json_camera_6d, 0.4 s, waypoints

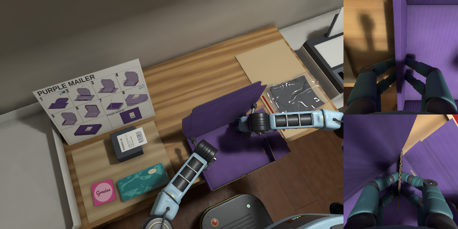R 333 55 1064, 5 12 99, 97 22 -8, 0, tips 19 -6 128, 19 6 127, -19 4 130, -19 -8 130. L 119 212 1004, 1 37 93, 92 -36 13, 10, tips 19 14 128, 19 -13 128, -19 -12 128, -19 14 128. Base. Camera 1030, 0 -38 -93
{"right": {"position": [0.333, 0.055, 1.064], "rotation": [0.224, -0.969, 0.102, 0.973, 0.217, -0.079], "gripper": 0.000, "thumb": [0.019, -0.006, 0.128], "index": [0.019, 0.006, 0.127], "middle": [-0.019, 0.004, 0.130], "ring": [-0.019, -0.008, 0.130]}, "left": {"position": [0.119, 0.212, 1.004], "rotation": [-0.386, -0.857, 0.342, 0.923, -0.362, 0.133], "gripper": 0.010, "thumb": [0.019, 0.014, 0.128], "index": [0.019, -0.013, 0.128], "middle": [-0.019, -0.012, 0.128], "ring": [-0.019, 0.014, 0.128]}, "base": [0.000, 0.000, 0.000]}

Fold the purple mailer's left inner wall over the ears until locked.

{"right": {"position": [0.335, 0.060, 1.077], "rotation": [0.215, -0.966, 0.141, 0.975, 0.203, -0.092], "gripper": 0.000, "thumb": [0.018, 0.019, 0.111], "index": [0.019, -0.032, 0.097], "middle": [-0.019, -0.034, 0.095], "ring": [-0.019, 0.032, 0.096]}, "left": {"position": [0.114, 0.215, 1.008], "rotation": [-0.385, -0.856, 0.346, 0.923, -0.359, 0.138], "gripper": 0.000, "thumb": [0.019, -0.008, 0.116], "index": [0.019, 0.019, 0.108], "middle": [-0.019, 0.020, 0.108], "ring": [-0.019, -0.021, 0.103]}, "base": [0.000, 0.000, 0.000]}
